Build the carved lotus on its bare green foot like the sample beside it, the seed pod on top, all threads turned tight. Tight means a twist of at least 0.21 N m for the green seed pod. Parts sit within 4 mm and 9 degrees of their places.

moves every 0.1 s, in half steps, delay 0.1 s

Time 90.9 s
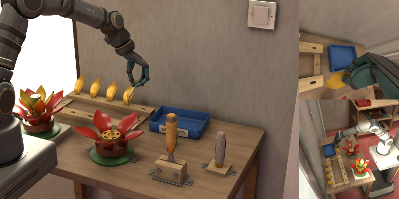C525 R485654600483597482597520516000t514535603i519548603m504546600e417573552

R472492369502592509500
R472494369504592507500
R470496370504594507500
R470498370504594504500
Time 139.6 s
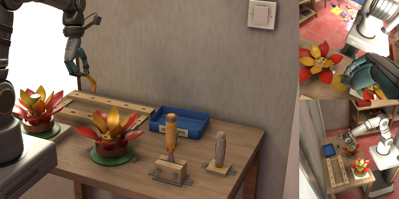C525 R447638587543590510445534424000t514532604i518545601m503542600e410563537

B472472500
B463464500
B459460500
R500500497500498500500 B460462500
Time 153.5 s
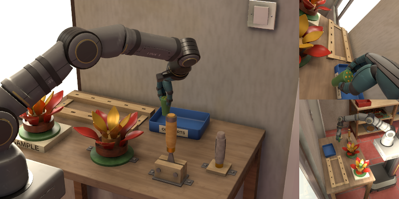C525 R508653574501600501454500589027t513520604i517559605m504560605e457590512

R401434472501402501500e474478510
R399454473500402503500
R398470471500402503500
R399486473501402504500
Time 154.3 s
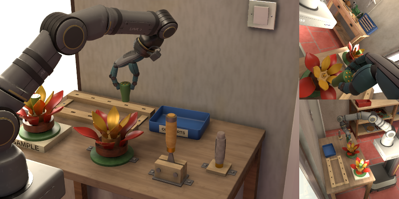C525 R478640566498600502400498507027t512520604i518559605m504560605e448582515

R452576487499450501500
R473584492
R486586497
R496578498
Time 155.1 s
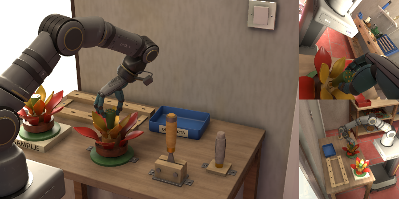C525 R468661564497600500404497473027t512520604i518559605m504560605e447586519

R500502500
hold
hold
R500502500
R499506501500498500500
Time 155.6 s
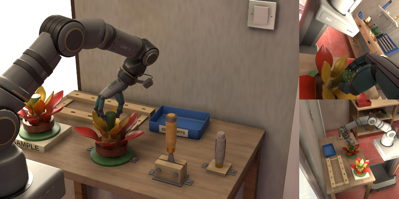C525 R468663564497600500404497473027t512520604i518559605m504560605e447586519

R499508501
R499508501
R500510500
R500512500
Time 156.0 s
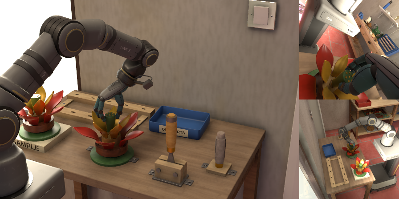C525 R468664564497600500404497472027t512520604i518559605m504560605e447586520

hold
R501510499
hold
hold
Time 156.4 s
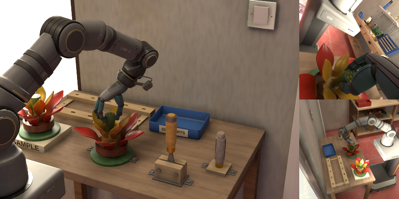C525 R468665564497600500404497472027t512520604i518558605m504560605e447587520

hold
R500498500
R500494500
R500490500
R500488500t502508499i500495499
Rt502506499i500496499
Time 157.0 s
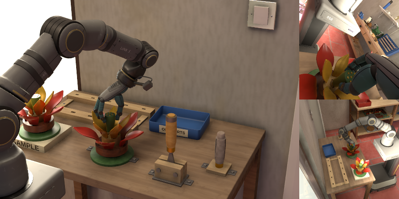C525 R468664564497600500404497472027t512520604i518558605m503560605e447587520

Rm500497499
Rt501507499
hold
hold
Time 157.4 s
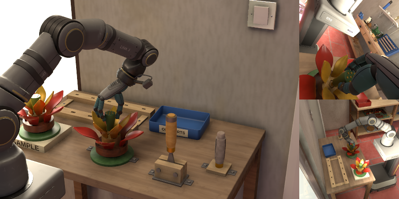C525 R468663564497600500404497472027t513519604i518558605m503559605e447586520

R503502497504500502500
R503506494507500502500
R503508494508502500500
R502508496
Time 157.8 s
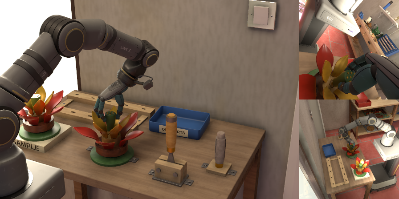C525 R468664564496600502404497472027t513519604i518558605m503559605e447586519

R501510499503500500500
R500512500
R500510500
hold
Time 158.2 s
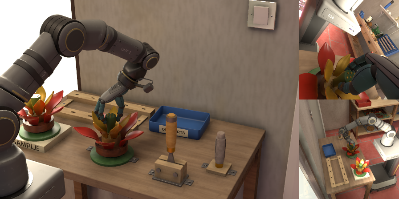C525 R468665563496600504404497472027t513519604i518558605m503559605e447586519

hold
hold
R500500500500502500500t500509498i500495498
R500500500500506500500t500512497i500493498m500496499
R500500500500512500500
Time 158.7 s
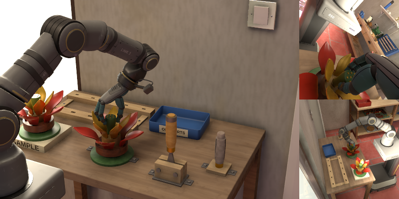C525 R468666563496600504404497472027t513519604i518558605m503559605e448586519

R501500499500522500500t500513497i499492498m500495499
R499502499500550500500e494478484
R499504499500580500500
R496504498501616501500
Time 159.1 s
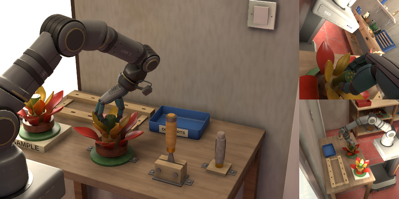C525 R468666563497600504402497482026t512520604i518558605m503560605e448585518

R496504498501640501500
R496500501501654501500t501513497i499491498m501494498
R497500503499660501500t501512497i499492498
R498500504499662501500t501514497i499491498
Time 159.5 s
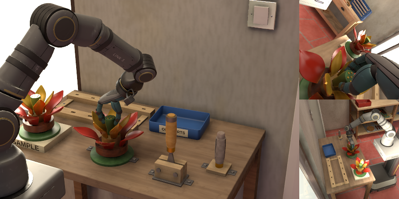C525 R467667563500600506412497547026t512520604i518558605m503559605e444575510

R498500504499664501500t501517496i499490498m500494498
R501500504501658501500t501519495i499489497m500493498
R501500504501652501500m500494498
R501502501500628500500
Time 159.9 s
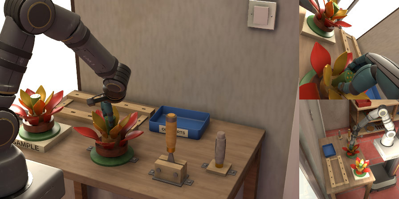C525 R467667564504600504478497598026t513519604i518556605m503558605e433565500

R503502500497604500500e445484502
R501504499496582501500
R501504499497568503500t500518495i499491497
R501504499499562501500
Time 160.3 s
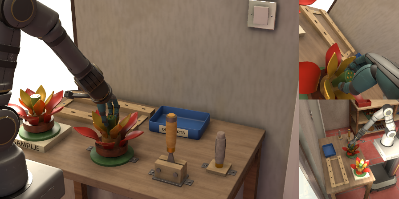C525 R467667565506600501539496592025t513519604i518557605m503558605e424562499

R503504497499562501500t501518495i499489497
R504502499499566499500t502517496m500492498
R506500500499572499500t502515496i499487497m501491497
R506498503500576497500
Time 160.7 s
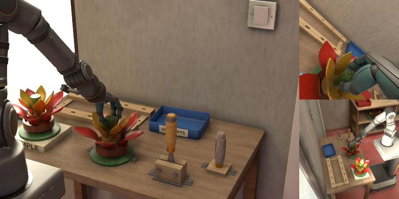C525 R466667564504600499568498573025t512522604i518559605m503561605e412563506

R506498503500572497500
R504498502500566497500e442534540
R506500500500560497500e466526531
R506500500500556497500
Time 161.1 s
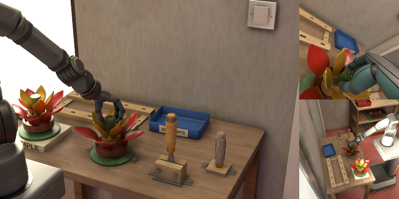C525 R467667565503600497591499542025t513522604i518559605m504561605e399568514

R506500500499554499500e493518525
R506500500499556499500e503518524
R506500500499580499500e523520534
R507500499499612499500e549530547
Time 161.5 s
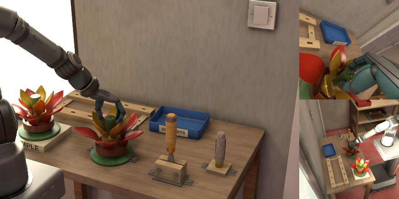C525 R467667565502600496599499514025t513522604i518559605m504560605e397571518

R507500499499640499500e577540560
R509500498497656500500e605550564
R507500496497662500500e634556554
R504502496497664500500e658560537
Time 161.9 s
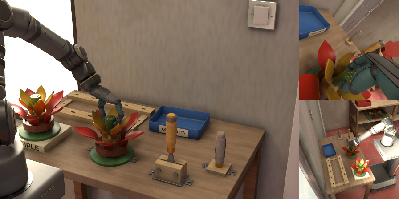C525 R468667565499600495587498451025t513521604i518558605m504560605e406576525

R504500496499664501500
R503500494499662501500
R503500494499644501500t499516496
R503498494499622501500
